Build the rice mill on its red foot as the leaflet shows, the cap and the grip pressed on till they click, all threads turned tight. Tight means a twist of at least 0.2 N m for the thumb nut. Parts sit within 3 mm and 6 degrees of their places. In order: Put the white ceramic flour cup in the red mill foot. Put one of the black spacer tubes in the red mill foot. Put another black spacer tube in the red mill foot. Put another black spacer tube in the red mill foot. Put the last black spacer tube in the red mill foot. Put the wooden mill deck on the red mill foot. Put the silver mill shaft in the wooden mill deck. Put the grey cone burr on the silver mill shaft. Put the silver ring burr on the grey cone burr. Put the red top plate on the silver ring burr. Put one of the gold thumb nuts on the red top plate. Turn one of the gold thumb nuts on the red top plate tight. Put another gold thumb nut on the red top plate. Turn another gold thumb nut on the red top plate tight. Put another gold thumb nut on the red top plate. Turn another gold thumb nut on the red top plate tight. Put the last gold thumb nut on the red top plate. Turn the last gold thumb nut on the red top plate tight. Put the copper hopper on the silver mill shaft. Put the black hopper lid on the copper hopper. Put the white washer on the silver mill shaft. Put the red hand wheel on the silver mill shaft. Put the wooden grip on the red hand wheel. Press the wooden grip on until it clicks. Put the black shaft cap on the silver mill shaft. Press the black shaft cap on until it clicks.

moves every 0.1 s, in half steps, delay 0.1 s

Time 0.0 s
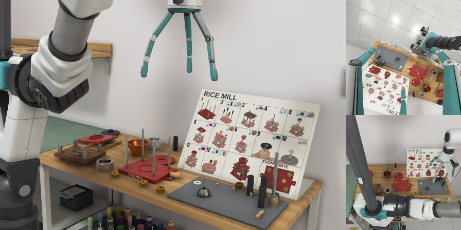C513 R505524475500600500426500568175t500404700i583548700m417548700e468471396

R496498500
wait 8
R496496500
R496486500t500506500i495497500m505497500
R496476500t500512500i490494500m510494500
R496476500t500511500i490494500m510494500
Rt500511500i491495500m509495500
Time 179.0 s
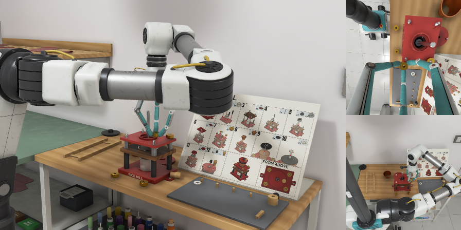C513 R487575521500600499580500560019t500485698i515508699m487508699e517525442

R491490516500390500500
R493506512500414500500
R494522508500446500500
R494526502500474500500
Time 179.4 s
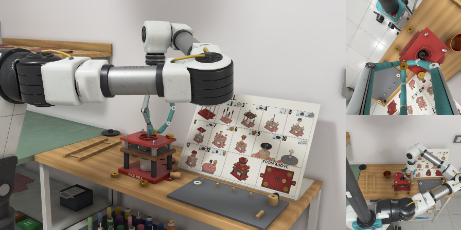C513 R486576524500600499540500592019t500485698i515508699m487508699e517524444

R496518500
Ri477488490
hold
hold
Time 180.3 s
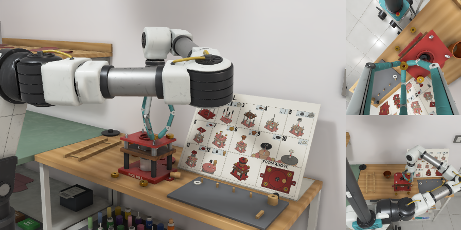C513 R486580524500600500536500593019t500485698i515509699m487508699e517525443

R498512498
R498512498
R498512500
R498510500
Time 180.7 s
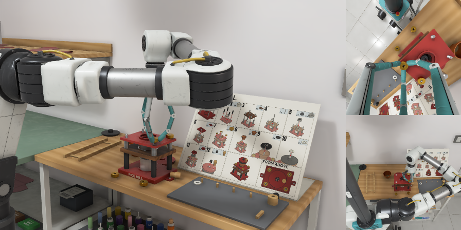C513 R486582523500600500536500593019t500485698i515508699m487508699e517525442

R498506500
R498498500
hold
hold
hold
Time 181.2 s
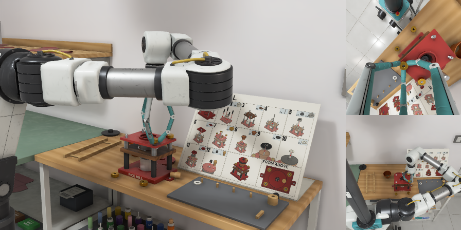C513 R486582523500600500536500593019t500485698i515508699m487508699e517525442

hold
R498498500
R498498500500508500500
R498498500502546502500t501512496m520492492
R498498498504590502500
R496498498506626504500
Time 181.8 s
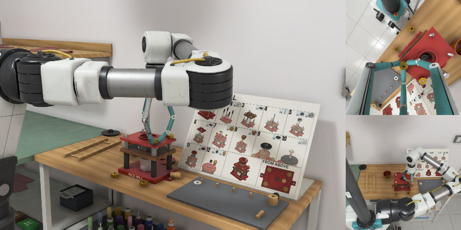C513 R486582523499600501554499584019t500484698i515507699m488508698e517526441

R496498498506642506500t501513497i477490491m519492493
R496498498504648506500
R496498500500648506500e497496484
R496498502498650506500
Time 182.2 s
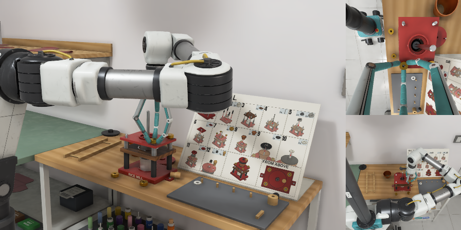C513 R486582523499600504598500521019t500484699i515507699m488508698e516526439

R496498502498650506500
R498498502498650506500t501513495i476490490m518491493
R498498502498650506500
R498498502498650506500
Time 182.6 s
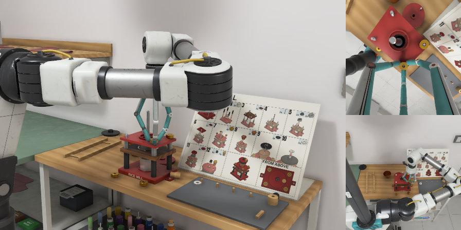C513 R486582524498600504581504442019t500484699i515507698m487508698e516526439

R498498502498650506500
R498498500498650506500e498496490
R498498500498650506500
R498498500498650506500t501512496i478491491
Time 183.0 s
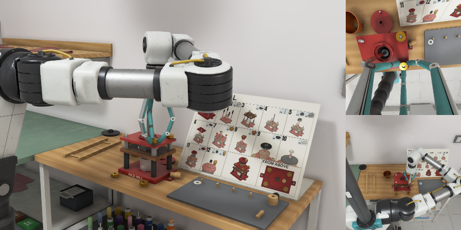C513 R486582524498600504512504401019t500484698i514507698m486509699e516525439

R498498500498650506500
R498498500498650506500t501507498i484495494m513493495
R500498500498650506500t501507498
R498498500498650506500t501507498i483493494
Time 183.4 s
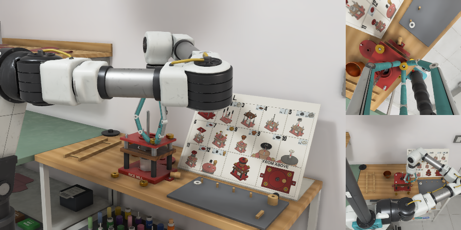C513 R486582524498600505435502424020t500484698i514509698m486509699e516526439

R498498498498650508500t501507498e497496488
R498498500498650508500
R498498500498650506500
R498498500498650506500
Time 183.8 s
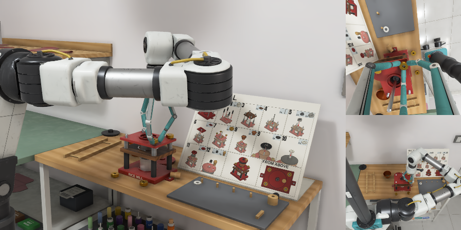C513 R486582524498600505401499487020t500484698i514508698m486509699e516525438

R498498498498648506500t501506498i486494495m511494496
R498498498498648506500t500502500i495498499m504498499e498498490
R498498498498634506500t500499500i500501500m499500500
R496498500498558504500t500498500i501501500m499500500
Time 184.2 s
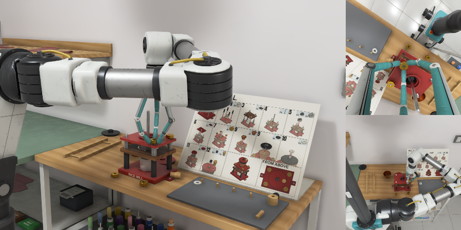C513 R487582524499600505429496571022t500484699i516509699m486510699e516525438

R496498500500470500500t500498500m498500500
R496498500502398496500t500498500i501501500m498501500
R496498500502366494500
R496498500504354492500e498500492
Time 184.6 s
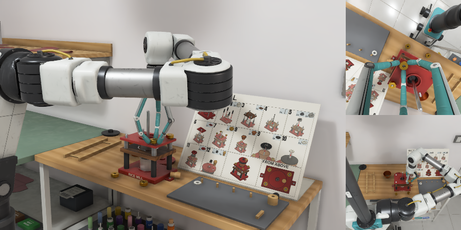C513 R486582524498600505411496545026t500481699i517510699m483510699e516525438

R496498500502352492500t500498500m498501500
R496498500504352492500i501501500
R496498498502352492500t500498501i501501501
R496498498502350494500
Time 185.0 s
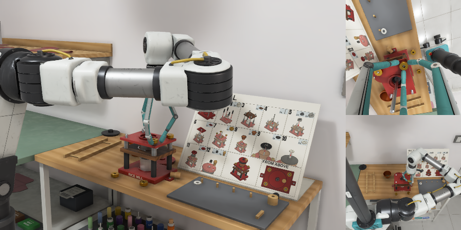C513 R486582524498600505406500466030t500479699i518511699m482511699e516525438

R498498498502350494500m499500500e499498488
R496496500502350494500
R498496500504352494500
R496496500504352492500i501500500
